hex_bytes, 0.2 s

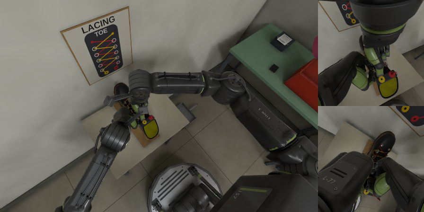R -12 616 232, 28 84 -47, -38 55 75, 6, tips 17 32 107, 18 62 108, 6 43 74, -10 40 65, -22 41 58. L -29 622 220, 47 87 12, 55 -18 -81, 0, tips 18 -38 106, 19 -51 108, 6 -44 66, -10 -41 59, -22 -40 54. Base. Camera 800, 10 90 42, 99 -11 0

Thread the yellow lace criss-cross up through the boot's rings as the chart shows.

800800800800800800F158008008008008008008008008008008008008067F380C7F5800800800800800FFF800800800800800800800800800800800800800800800800800800
